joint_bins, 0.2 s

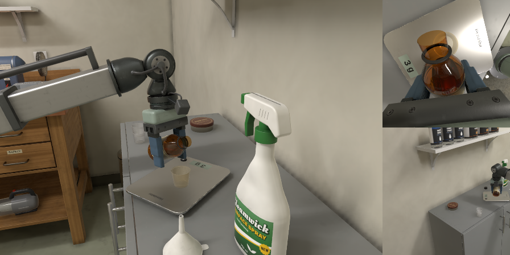R joints -1 103 159 184 -7 -100 -120, 882 -19 71, 5 -13 -99, -88 -48 2, 58. Camera 787 -635 373, 22 91 -34, 97 -24 -2

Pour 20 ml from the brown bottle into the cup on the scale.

130 125 124 124 148 123 126 144
